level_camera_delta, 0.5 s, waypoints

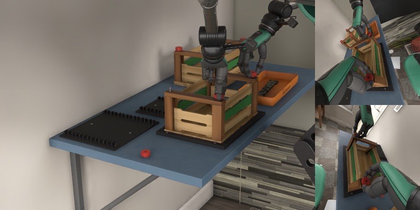R 300 509 1663, 1 100 -1, -94 0 -35, 18, tips 14 31 124, 24 65 125, 6 63 125, -10 43 56, -22 41 51. L 167 507 1452, -1 100 -1, -18 -1 -98, 18, tips 15 -29 124, 23 -60 125, 6 -62 125, -10 -43 56, -22 -42 51. Base. Camera 667, -1 35 94, 100 3 0

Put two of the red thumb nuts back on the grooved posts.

R502500498501567499485t504522492i498488497m500491496r500500500l501499501 L498502501501568499485t500475491i498509497m500512495r500500500l500500500 B500500500
